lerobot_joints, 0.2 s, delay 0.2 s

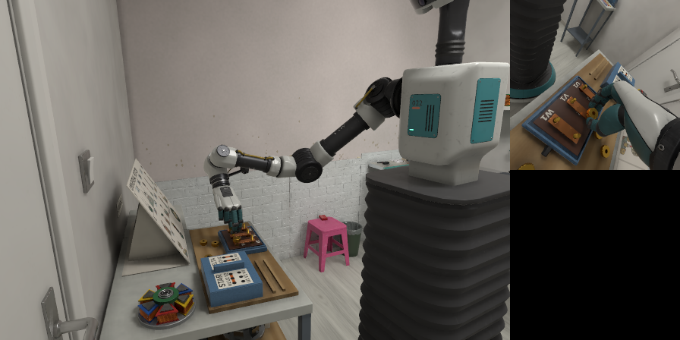R joints 32 31 71 65 -108 -88, 469 -364 72, 1 0 -100, 0 100 0, 18, tips 15 30 124, 24 62 125, 6 63 125, -10 43 56, -22 42 51. Torso joints 442. Base. Camera 832 555 493, -43 -88 -23, -90 44 -3
{"j1.pos": 32.2, "j2.pos": 30.9, "j3.pos": 71.2, "j4.pos": 65.5, "j5.pos": -107.8, "j6.pos": -88.2, "grip.pos": 19, "thumb_x.pos": 15.0, "thumb_y.pos": 29.9, "thumb_z.pos": 124.0, "index_x.pos": 23.8, "index_y.pos": 62.2, "index_z.pos": 125.2, "middle_x.pos": 5.7, "middle_y.pos": 63.2, "middle_z.pos": 125.1, "ring_x.pos": -10.2, "ring_y.pos": 42.9, "ring_z.pos": 55.8, "little_x.pos": -22.1, "little_y.pos": 42.0, "little_z.pos": 50.6, "t1.pos": 441.8, "forward.pos": 0.0, "left.pos": 0.0, "turn_left.pos": 0.0}

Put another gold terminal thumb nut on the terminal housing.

{"j1.pos": 32.3, "j2.pos": 30.4, "j3.pos": 69.9, "j4.pos": 64.6, "j5.pos": -107.2, "j6.pos": -89.4, "grip.pos": 3, "thumb_x.pos": 15.2, "thumb_y.pos": 37.4, "thumb_z.pos": 122.0, "index_x.pos": 23.2, "index_y.pos": 59.1, "index_z.pos": 124.3, "middle_x.pos": 6.3, "middle_y.pos": 57.8, "middle_z.pos": 123.3, "ring_x.pos": -10.2, "ring_y.pos": 42.7, "ring_z.pos": 56.0, "little_x.pos": -21.4, "little_y.pos": 41.1, "little_z.pos": 51.0, "t1.pos": 441.8, "forward.pos": 0.0, "left.pos": 0.2, "turn_left.pos": 0.0}
